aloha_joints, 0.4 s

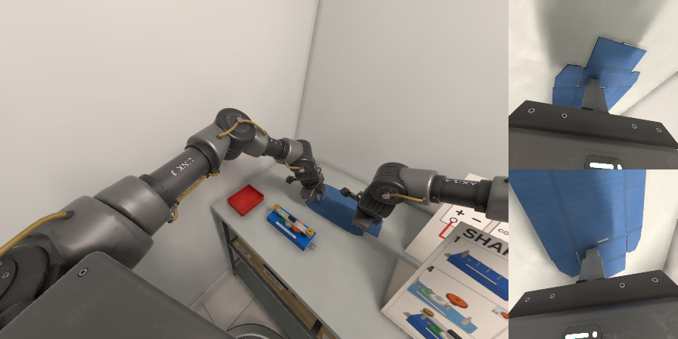R joints 96 17 -120 91 -62 -17 90, 619 -183 866, 37 -11 -92, 88 -26 39, 0. L joints 94 1 -123 67 -34 5 60, 669 -22 867, 31 -35 -89, 91 -17 38, 0. Torso joints 730. Base. Camera 125 34 1435, 69 31 -65, 40 -91 0
[1.633, 0.020, -2.153, 1.177, -0.600, 0.081, 1.051, 0.00, 1.677, 0.289, -2.087, 1.581, -1.090, -0.299, 1.579, 0.00, 0.730, 0.000, 0.000, 0.000]

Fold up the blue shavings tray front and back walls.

[1.653, 0.062, -2.157, 1.151, -0.746, 0.325, 1.062, 0.00, 1.662, 0.198, -2.056, 1.397, -1.103, 0.027, 1.415, 0.00, 0.730, 0.000, 0.000, 0.000]
